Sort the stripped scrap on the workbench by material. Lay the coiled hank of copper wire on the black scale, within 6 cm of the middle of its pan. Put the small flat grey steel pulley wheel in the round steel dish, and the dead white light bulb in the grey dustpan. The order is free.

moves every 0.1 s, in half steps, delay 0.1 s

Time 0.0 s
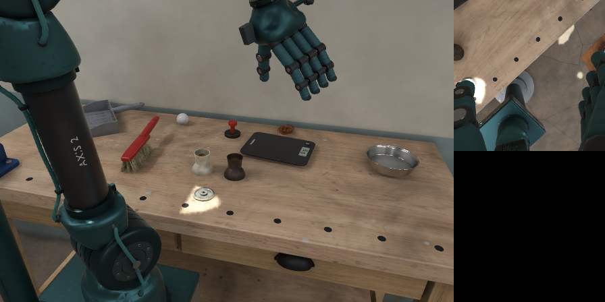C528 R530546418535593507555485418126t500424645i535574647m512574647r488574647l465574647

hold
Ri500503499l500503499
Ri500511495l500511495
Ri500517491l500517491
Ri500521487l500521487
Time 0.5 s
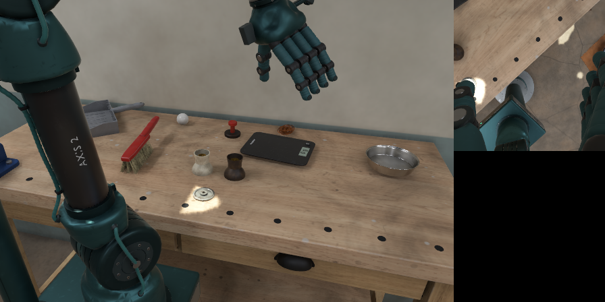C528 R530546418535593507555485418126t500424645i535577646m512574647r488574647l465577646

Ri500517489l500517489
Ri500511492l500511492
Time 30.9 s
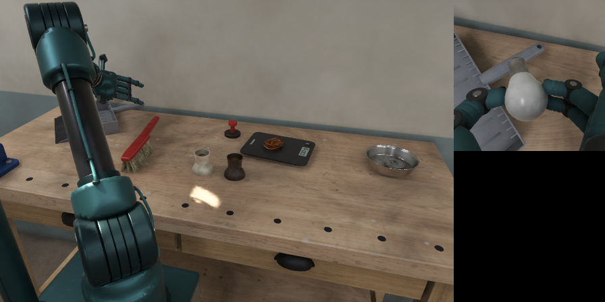C528 R402608561530565570595477480036t500467629i535578645m512521630r488523631l465578645

R378512492508514494500
R390514492508510494500
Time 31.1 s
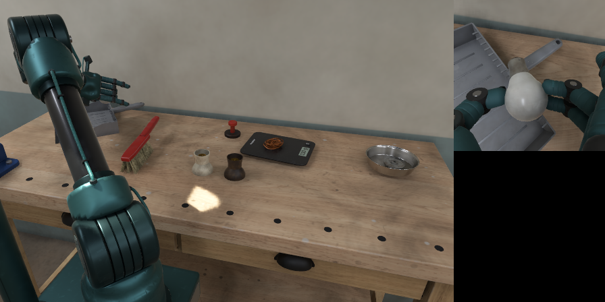C528 R390609560535562570594476475036t500467629i535578645m512521630r488523631l465578645

R400516495506506496500
R418518496506502496500
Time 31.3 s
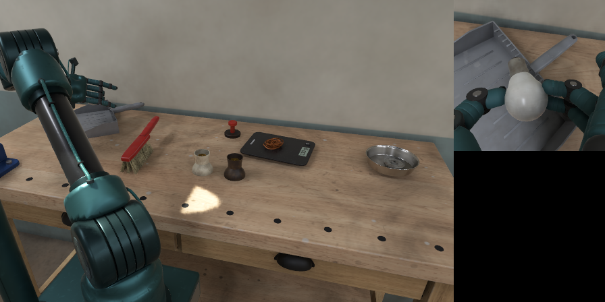C528 R381610559538561570593475472036t500467629i535578645m512521630r488523631l465578645

R436524499
R460522502
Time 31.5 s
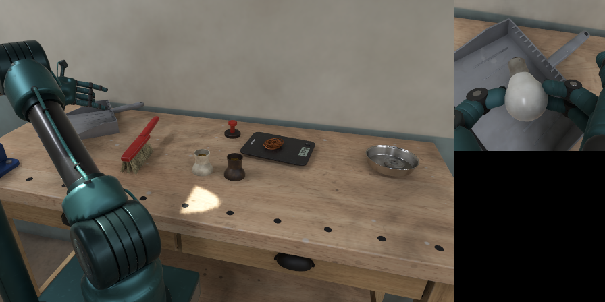C528 R371612559539558571592475470036t500467629i535578645m512521630r488523631l465578645

R480514503
R494504500502498500500
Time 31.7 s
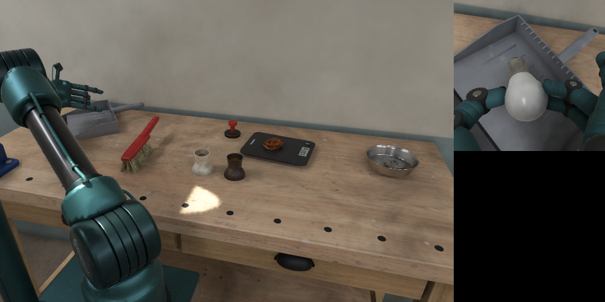C528 R368614559539558571592474470036t500467629i535578645m512521630r488523631l465578645

R500500500
Rt500505499m500496499r500493497
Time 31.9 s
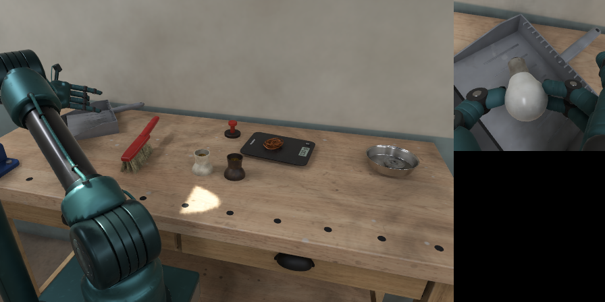C528 R367614559539558572592475471036t500467629i535578645m512521630r488523631l465578645

R500504502
R500520504
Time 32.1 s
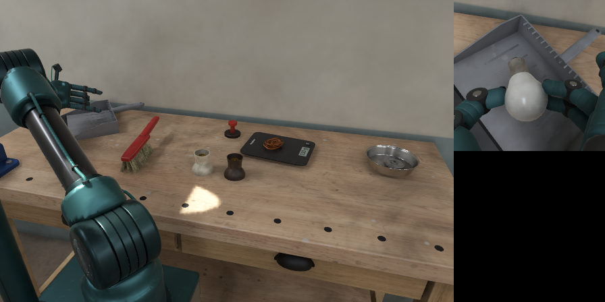C528 R367614559539558572592475471036t500467630i535578645m512520630r488523630l465578645

R500540506
R502554508
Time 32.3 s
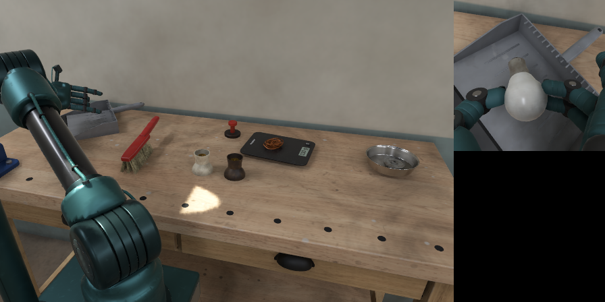C528 R367616559539558572592475471036t500467630i535578645m512520630r488522630l465578645

R502552508
R502550508
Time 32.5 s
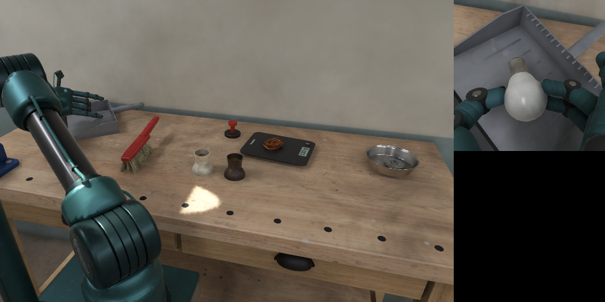C528 R367622560539558572592475471036t500467630i535578645m512520630r488522630l465578645

R502540508
R502532506
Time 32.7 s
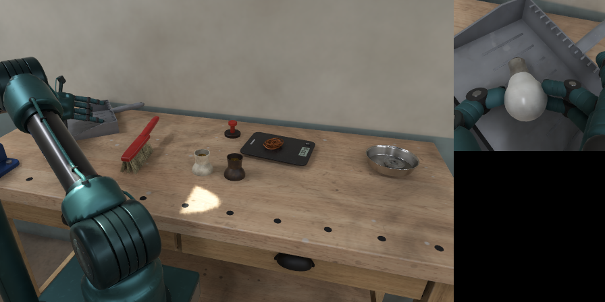C528 R368626561539557572592475471036t500467630i535578645m512520630r488522630l465578645

R502522504
R500512502
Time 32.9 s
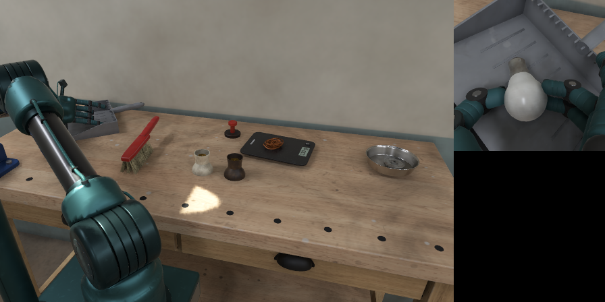C528 R368629562539558572592475471036t500467630i535578645m512520630r488522630l465578645

hold
hold
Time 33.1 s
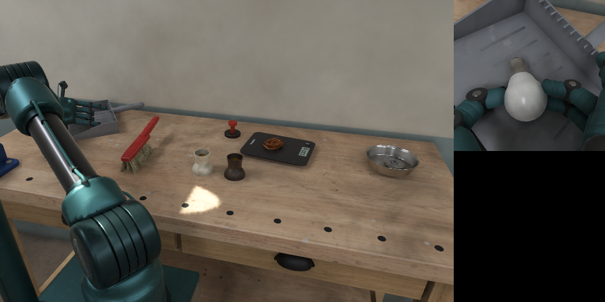C528 R368630562539558572592475471036t500467630i535578645m512520630r488522630l465578645

hold
Rt500503499m500498499r500497498
Rt500499500m500499500r500499500
Rt500499501m500501500r500501500
hold
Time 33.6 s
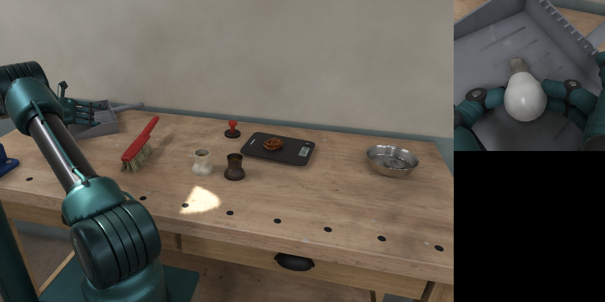C528 R368630562539558572592475471037t500466630i535578645m512520630r488523630l465578645

Rt500500502m500502500r500501500
Rt500500503m500502500r500502500
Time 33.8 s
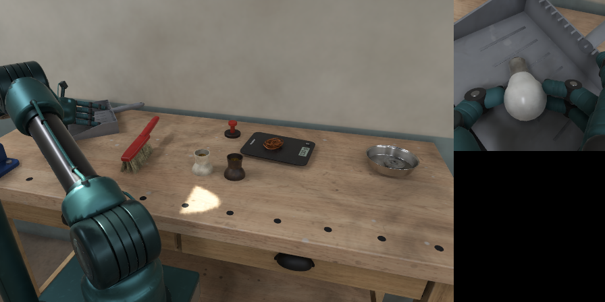C528 R368630562539558572592475471039t500465631i535578645m512521630r488524630l465578645

Rt500495508i500502499m500506500r500506500l500502499
Rt500490511i500513493m500512504r500513506l500512494
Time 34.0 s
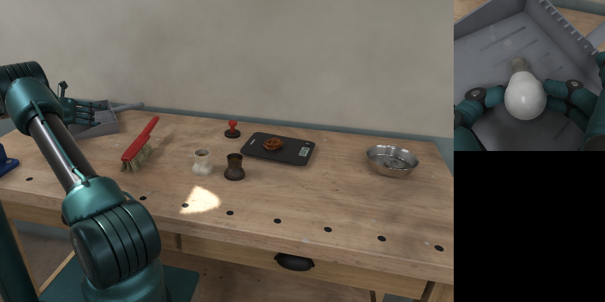C528 R368630562539558572592475471040t500465632i535578645m512522630r488524630l465578645

Rt500491510i500514492m500514509r500510507l500514492
Rt500495505i500514492m500511508r500508506l500517490
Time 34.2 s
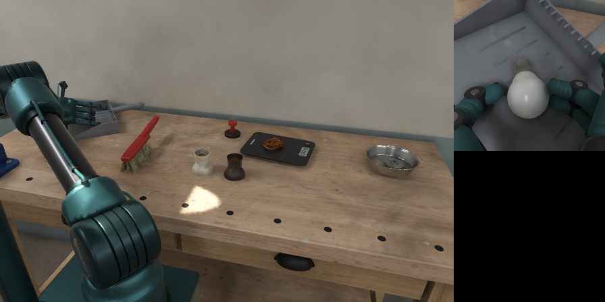C528 R368630562539557572592475471052t500460639i535585642m512529632r488532634l465584642

Rt500494503i500513491r500504504l500514490
Rt500495500i500510492m500502501r500502502l500510493
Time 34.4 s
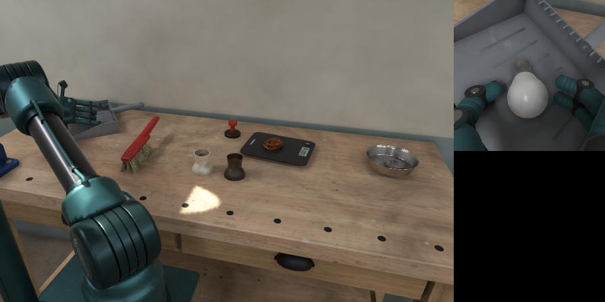C528 R368630562538557572592475471059t500459641i535593637m512537638r488537637l465595636

Rt500494499l500506495
Rt500498497i500504496
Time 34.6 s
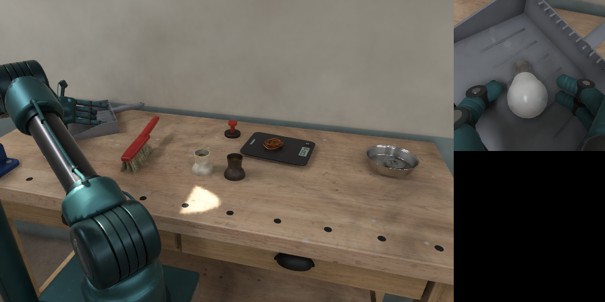C528 R368629562538557572592475471061t500459642i535599633m512537638r488538639l465600631

Rt500499496i500503498
hold
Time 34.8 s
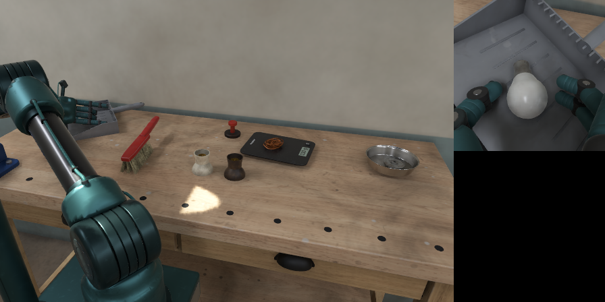C528 R368629562538557572592476470061t500459641i535598633m512538638r488538639l465602629

Ri500504496
hold
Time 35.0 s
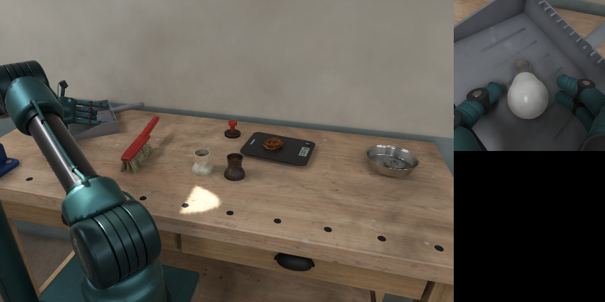C528 R368630562538557572592475471060t500459639i535600631m512538638r488538639l465603629

Rt500499499
R500498498t500500501
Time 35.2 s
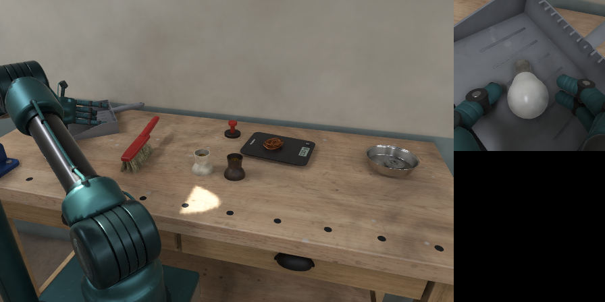C528 R368630562538557572592475471060t500459638i535602630m512538638r488538639l465603629

R497476490
R495448482498498500500t500501501
